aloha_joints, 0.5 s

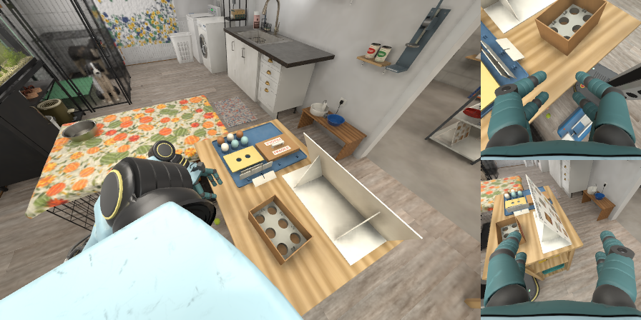R joints 12 41 22 113 -87 90 -127, 476 -286 348, 47 73 -49, 84 -55 -2, 112, tips 19 -66 131, 19 66 131, -19 66 131, -19 -66 131. L joints -45 8 59 128 87 -98 6, 216 370 137, 42 -55 -72, -82 -57 -4, 41, tips 18 29 131, 19 -29 131, -19 -28 131, -19 27 131. Torso joints 805. Base. Head 52 49. Camera 99 61 663, 41 52 -75, 78 -62 0
[-0.787, 0.138, 1.022, 2.234, 1.513, -1.708, 0.098, 0.37, 0.018, 0.029, 0.131, 0.019, -0.029, 0.131, -0.019, -0.028, 0.131, -0.019, 0.027, 0.131, 0.206, 0.713, 0.390, 1.966, -1.521, 1.575, -2.225, 1.00, 0.019, -0.066, 0.131, 0.019, 0.066, 0.131, -0.019, 0.066, 0.131, -0.019, -0.066, 0.131, 0.805, 0.000, 0.000, 0.000, 0.899, 0.852]

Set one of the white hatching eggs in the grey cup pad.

[-0.639, 0.355, 0.976, 2.117, 1.357, -1.644, 0.493, 0.56, 0.018, 0.040, 0.131, 0.019, -0.039, 0.131, -0.019, -0.039, 0.131, -0.019, 0.039, 0.131, 0.206, 0.713, 0.390, 1.966, -1.521, 1.575, -2.225, 1.00, 0.019, -0.066, 0.131, 0.019, 0.066, 0.131, -0.019, 0.066, 0.131, -0.019, -0.066, 0.131, 0.805, 0.000, 0.000, 0.000, 0.899, 0.852]
